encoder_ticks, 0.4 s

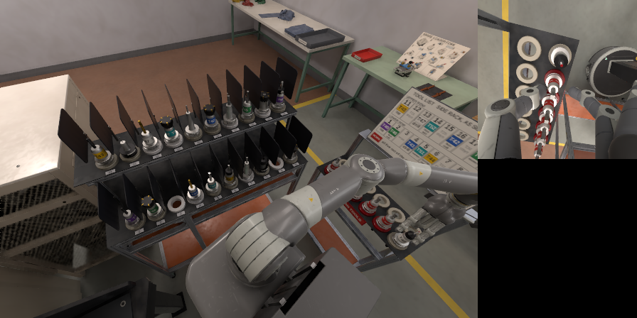R joints 92 93 -87 48 -57 -104 -13, -264 -669 1044, 0 0 -100, 8 100 0, 39, tips 0 -32 176, 30 125 157, 0 30 178, -30 125 157. Torso joints 982. Base. Head -40 52. Camera -2 108 1845, 47 -40 -79, -64 -77 0
3089,3102,1059,2597,1394,869,1900,39,0,-32,176,30,125,157,0,30,178,-30,125,157,982,0,0,2048,1592,2640

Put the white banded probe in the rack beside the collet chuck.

3149,3105,1062,2547,1389,873,1889,48,0,-37,176,30,124,158,0,34,178,-30,125,157,982,0,0,2048,1592,2640
